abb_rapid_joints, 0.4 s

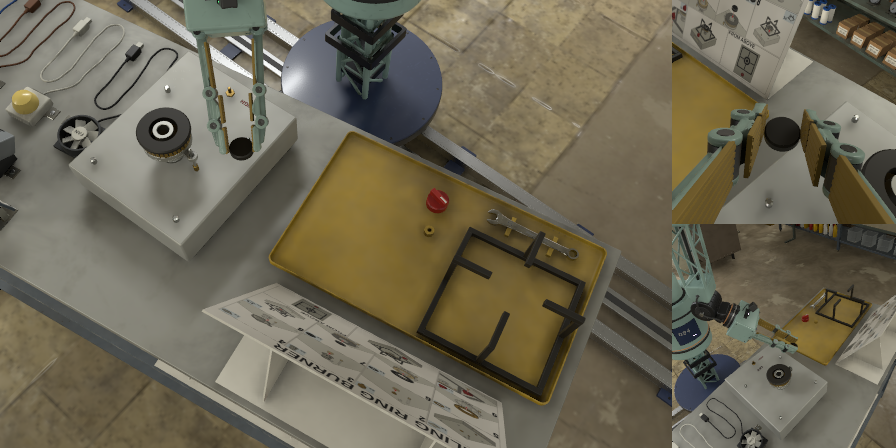R joints -5 41 145 -38 -58 -3, 676 236 961, 56 57 -60, 70 -71 -2, 38. Torso joints 149. Camera 1026 701 1833, -34 -26 -90, -64 77 2
MoveAbsJ [-5.3,41.2,144.7,-37.6,-58.0,-3.1], vmax, fine, tool0;
g_MoveTo 38.5;
Set_torso [148.6];

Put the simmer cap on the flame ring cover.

MoveAbsJ [-1.7,36.8,145.0,-28.9,-54.8,-0.7], vmax, fine, tool0;
g_MoveTo 0.4;
